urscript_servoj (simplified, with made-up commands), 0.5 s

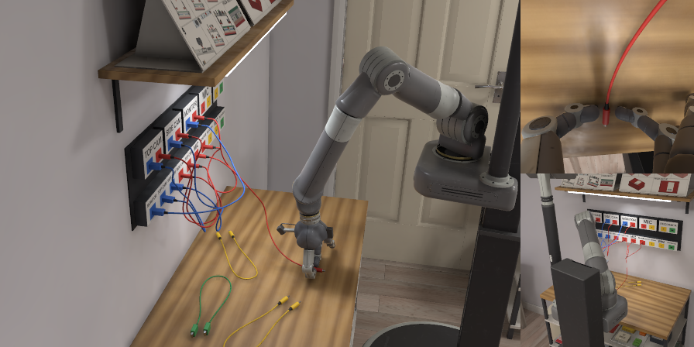R joints -55 54 -17 110 -139 -34 -72, 408 299 785, -10 -7 -99, 7 -100 6, 23, tips 0 -24 158, 30 125 156, 0 22 161, -30 123 158. Torso joints 826. Base. Camera -7 1846 1852, 32 -85 -42, -93 -36 1
servoj([-0.9619, 0.9357, -0.3034, 1.9133, -2.4230, -0.5862, -1.2492])
rq_move(216)
set_thumb([0.000, -0.024, 0.158])
set_index([0.030, 0.125, 0.156])
set_middle([0.000, 0.022, 0.161])
set_ring([-0.030, 0.123, 0.158])
set_torso([0.826])
set_base([0.000, 0.000, 0.0000])

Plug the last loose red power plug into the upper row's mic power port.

servoj([-0.9645, 0.9438, -0.3039, 1.9058, -2.4232, -0.5905, -1.2437])
rq_move(237)
set_thumb([0.000, -0.019, 0.158])
set_index([0.030, 0.125, 0.157])
set_middle([0.000, 0.013, 0.160])
set_ring([-0.030, 0.125, 0.157])
set_base([0.000, 0.000, 0.0006])
